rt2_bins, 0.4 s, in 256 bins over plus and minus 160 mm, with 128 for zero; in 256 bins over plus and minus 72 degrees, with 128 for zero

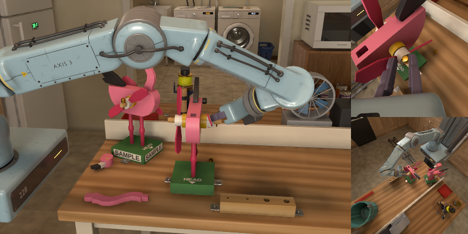R 613 157 199, -73 47 -50, 54 84 0, 23. Base. Camera 597 -675 518, -11 92 -37, 99 12 -1

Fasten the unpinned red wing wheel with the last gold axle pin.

0 137 124 135 128 128 128 172 128 128 128
